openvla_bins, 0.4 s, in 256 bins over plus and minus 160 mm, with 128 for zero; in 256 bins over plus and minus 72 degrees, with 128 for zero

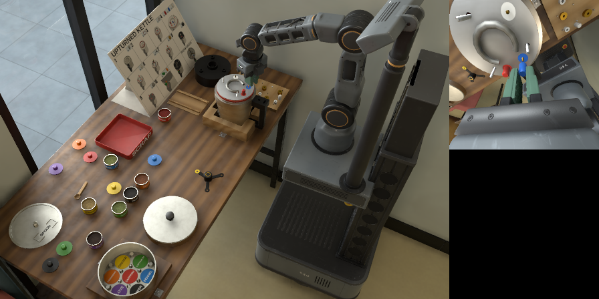R 95 -249 1733, 0 63 78, 81 -46 37, 11. Base. Camera 1420, 0 -62 -78

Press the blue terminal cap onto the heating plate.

128 129 130 127 128 128 0 128 128 128
